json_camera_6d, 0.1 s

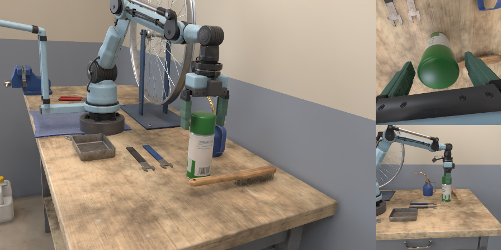R 39 -7 831, -7 95 30, 87 -8 48, 94. Camera 391, 7 -95 -30
{"arm": {"position": [0.039, -0.007, 0.831], "rotation": [-0.479, -0.294, 0.827, 0.875, -0.082, 0.477], "gripper": 0.094}}

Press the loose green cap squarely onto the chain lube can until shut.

{"arm": {"position": [0.039, -0.012, 0.830], "rotation": [-0.479, -0.295, 0.827, 0.875, -0.082, 0.477], "gripper": 0.094}}
